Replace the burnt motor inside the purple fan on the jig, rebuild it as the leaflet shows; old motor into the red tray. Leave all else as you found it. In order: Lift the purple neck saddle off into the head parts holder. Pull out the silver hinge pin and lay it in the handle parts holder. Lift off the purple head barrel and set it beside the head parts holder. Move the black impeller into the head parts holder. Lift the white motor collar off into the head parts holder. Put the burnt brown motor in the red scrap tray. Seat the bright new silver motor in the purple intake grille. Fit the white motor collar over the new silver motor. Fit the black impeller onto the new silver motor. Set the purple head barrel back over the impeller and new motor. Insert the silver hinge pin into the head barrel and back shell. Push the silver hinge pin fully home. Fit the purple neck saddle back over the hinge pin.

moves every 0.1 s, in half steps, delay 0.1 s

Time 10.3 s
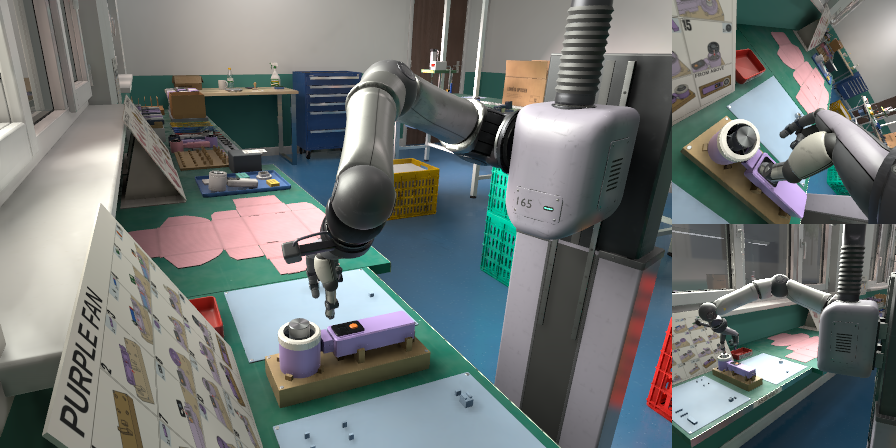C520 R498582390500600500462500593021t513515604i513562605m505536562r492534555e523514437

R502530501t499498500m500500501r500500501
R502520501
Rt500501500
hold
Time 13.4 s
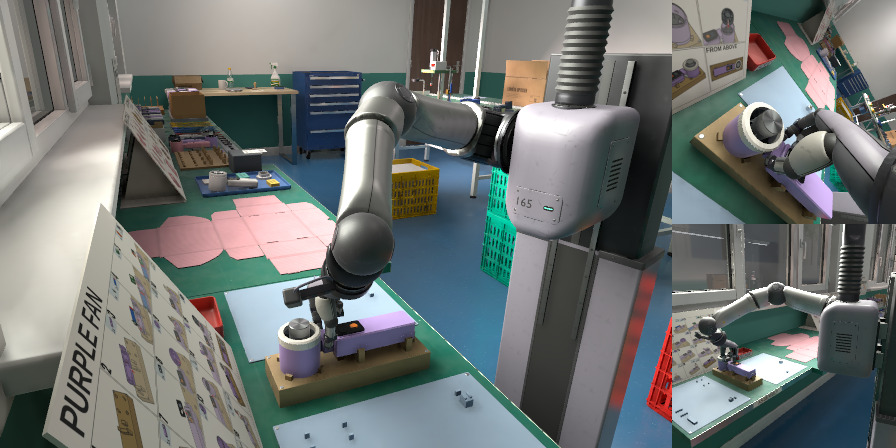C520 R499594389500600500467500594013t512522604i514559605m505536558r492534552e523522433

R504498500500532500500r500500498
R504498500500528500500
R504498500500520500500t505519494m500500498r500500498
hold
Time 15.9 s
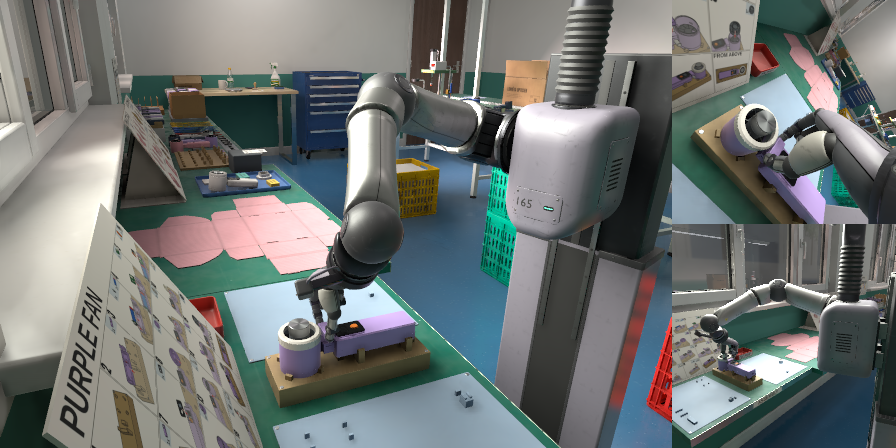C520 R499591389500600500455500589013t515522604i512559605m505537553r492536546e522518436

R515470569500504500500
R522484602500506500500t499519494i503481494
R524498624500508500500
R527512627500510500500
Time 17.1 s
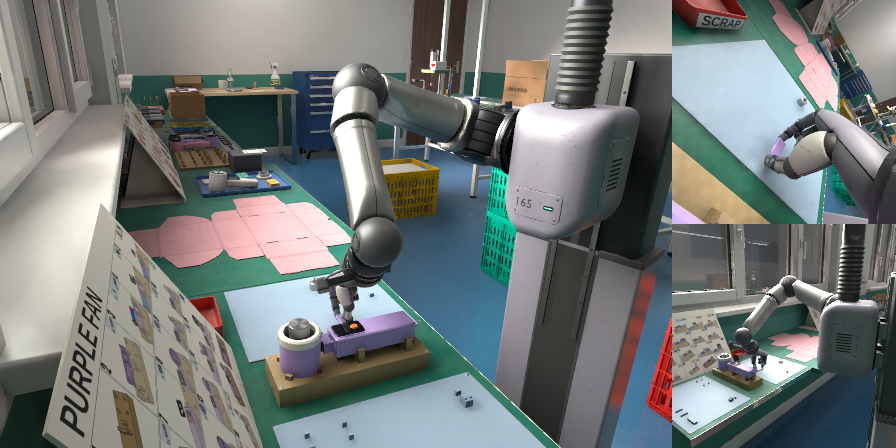C520 R505608420500600500462500592013t513522604i512559605m505537553r492536546e512516454

hold
hold
R503498499t500514496i503485496
R503496499t500505499i501495499
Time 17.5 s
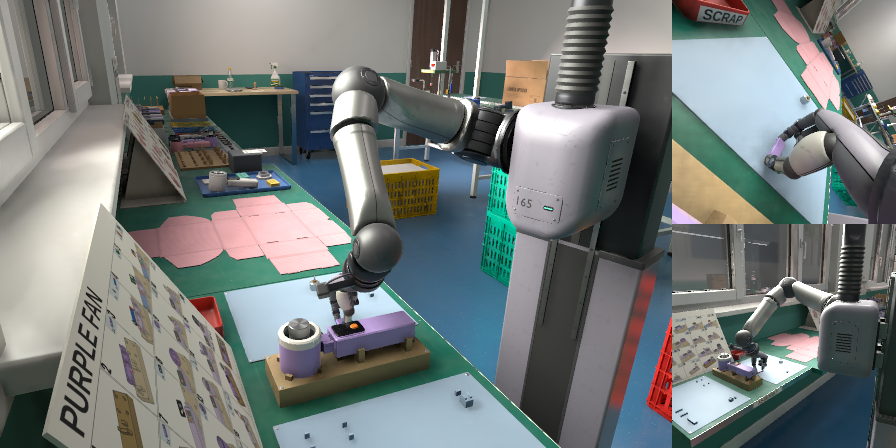C520 R505609420500600500462500592013t513522604i512559605m505537553r492536546e512516454

Rt500499500i500501500
R502492501t500498500i499502500
R502482501t500497500i499503500
R500468500t501496500i500504500
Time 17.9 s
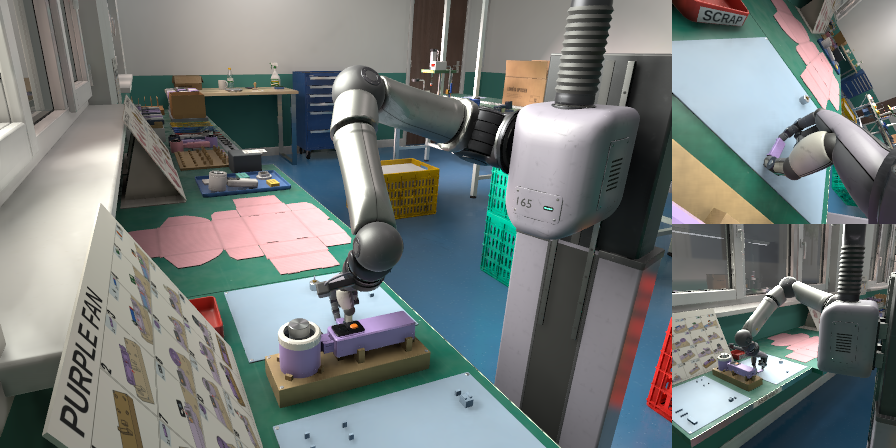C520 R505607420500600500462500592017t512519604i512562605m505537553r492536546e512516454

R494452493494500498500t500493500i500506500m500499504r500499504
R488446487487500495500i500503500m500500505r500498506
R486456486476500491500i501501500m500500505r500498507
R486474491467500486500m500500505
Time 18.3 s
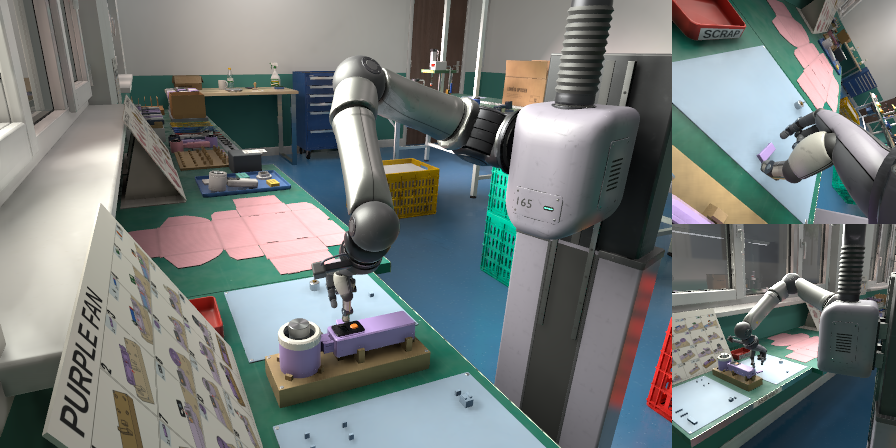C520 R504600418503600493462507592026t512513604i512566605m505537558r492534552e512511460

R487488495461500484500m500500504r500500503
R489492496458500482500m500500503
R489494494458500482500
R488496493458500482500
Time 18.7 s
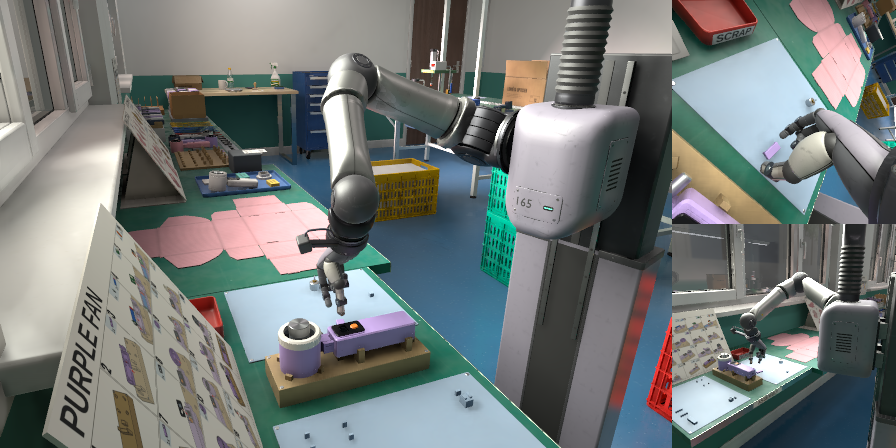C520 R502598417513594470464533587026t512513604i513566605m505537562r492534555e509512474

R486496491458500482500
R485498490458500482500
R485498490458500482500
R485500488458500482500
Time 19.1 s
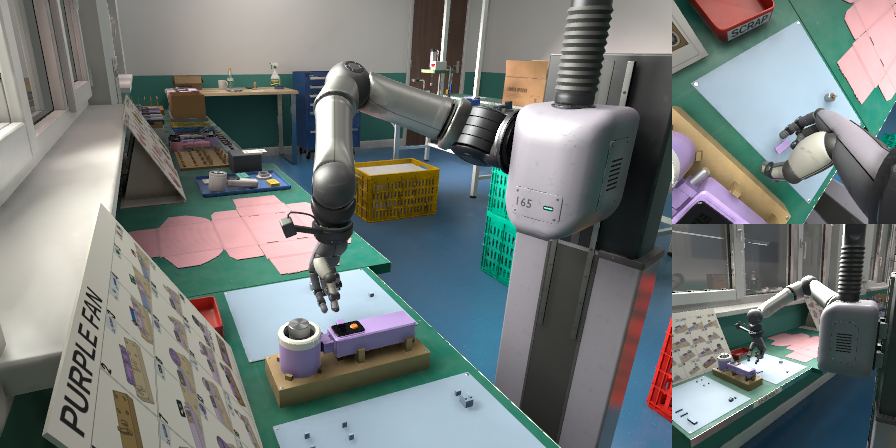C520 R499597414523582447469558576026t512513604i513566605m505537562r492534555e508517486

R485500488457500484500
R485500488457500484500
R485500488458500482500
R485500488458500482500
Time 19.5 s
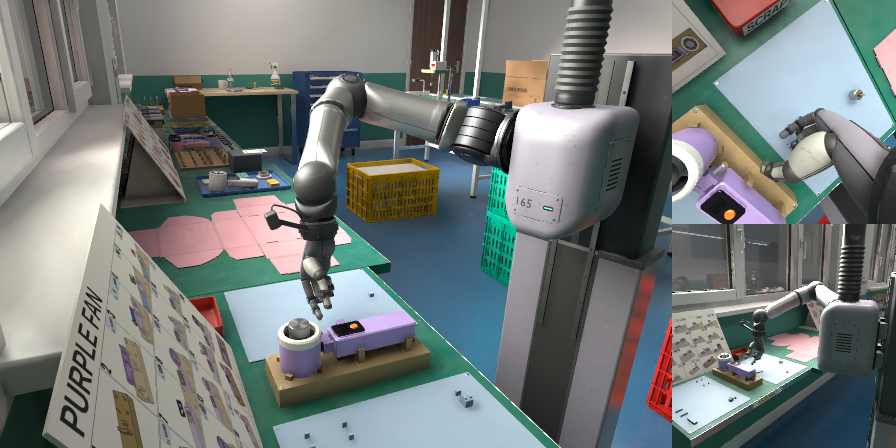C520 R497597412530563429476578558026t512513604i513566605m505537562r492534555e508523496

R486502486458500482500
R486502486459500485500
R488504481461500484500
R488504474464502487500
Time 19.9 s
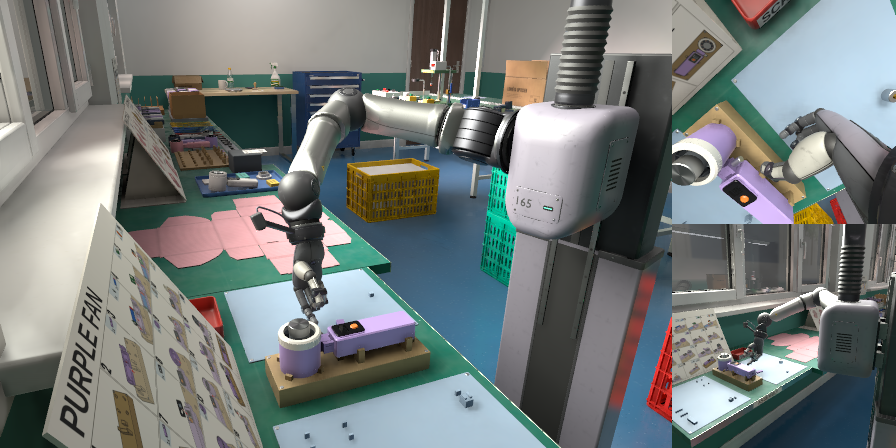C520 R494597409536541416484591537026t512513604i513566605m505537562r492534555e509530502

R492506463474502490500
R497508456
R502506467
R503502480
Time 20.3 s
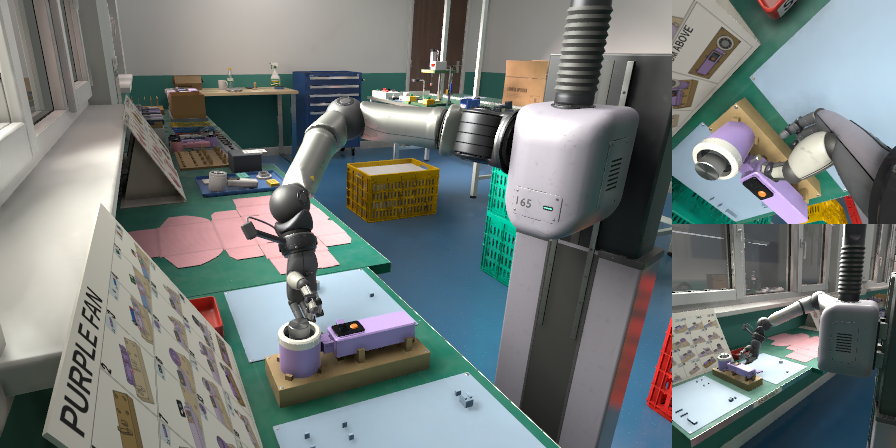C520 R493598402537529412489596527026t512513604i513566605m505537562r492534555e507533499

hold
hold
hold
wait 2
R507498494t501509500i500492500
